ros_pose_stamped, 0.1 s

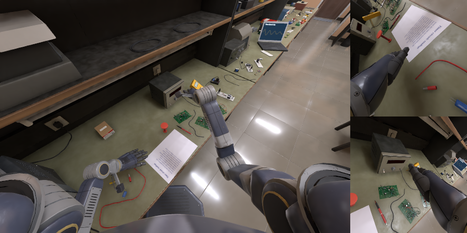R 573 -102 1016, 10 9 -99, 99 -7 9, 29, tips 55 104 74, 26 141 100, 5 154 102, -18 145 98, -40 122 87. L 281 238 816, -1 17 -99, -69 71 13, 28, tips 56 -104 75, 26 -141 101, 4 -153 102, -17 -142 101, -40 -121 87. Camera 106 -2 1522, 60 -2 -80, -3 -100 0
right_pose: {position: {x: 0.5734, y: -0.1021, z: 1.0160}, orientation: {x: 0.729, y: 0.682, z: 0.068, w: 0.001}}
right_gripper: {position: 0.0287}
right_thumb: {thumb_x: 0.0550, thumb_y: 0.1037, thumb_z: 0.0744}
right_index: {index_x: 0.0261, index_y: 0.1410, index_z: 0.1002}
right_middle: {middle_x: 0.0047, middle_y: 0.1537, middle_z: 0.1018}
right_ring: {ring_x: -0.0175, ring_y: 0.1449, ring_z: 0.0976}
right_little: {little_x: -0.0396, little_y: 0.1216, little_z: 0.0870}
left_pose: {position: {x: 0.2805, y: 0.2378, z: 0.8163}, orientation: {x: -0.369, y: 0.926, z: 0.080, w: 0.027}}
left_gripper: {position: 0.0284}
left_thumb: {thumb_x: 0.0558, thumb_y: -0.1037, thumb_z: 0.0748}
left_index: {index_x: 0.0260, index_y: -0.1407, index_z: 0.1005}
left_middle: {middle_x: 0.0040, middle_y: -0.1534, middle_z: 0.1020}
left_ring: {ring_x: -0.0170, ring_y: -0.1421, ring_z: 0.1012}
left_little: {little_x: -0.0400, little_y: -0.1213, little_z: 0.0874}

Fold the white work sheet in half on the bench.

right_pose: {position: {x: 0.5735, y: -0.1020, z: 1.0156}, orientation: {x: 0.728, y: 0.682, z: 0.068, w: 0.001}}
right_gripper: {position: 0.0289}
right_index: {index_x: 0.0268, index_y: 0.1435, index_z: 0.0967}
right_middle: {middle_x: 0.0048, middle_y: 0.1537, middle_z: 0.1019}
right_ring: {ring_x: -0.0177, ring_y: 0.1444, ring_z: 0.0978}
right_little: {little_x: -0.0406, little_y: 0.1236, little_z: 0.0841}
left_pose: {position: {x: 0.2608, y: 0.2250, z: 0.8108}, orientation: {x: -0.377, y: 0.924, z: 0.058, w: 0.002}}
left_gripper: {position: 0.0285}
left_thumb: {thumb_x: 0.0563, thumb_y: -0.1033, thumb_z: 0.0746}
left_index: {index_x: 0.0268, index_y: -0.1435, index_z: 0.0967}
left_middle: {middle_x: 0.0044, middle_y: -0.1530, middle_z: 0.1024}
left_ring: {ring_x: -0.0173, ring_y: -0.1449, ring_z: 0.0971}
left_little: {little_x: -0.0405, little_y: -0.1237, little_z: 0.0840}
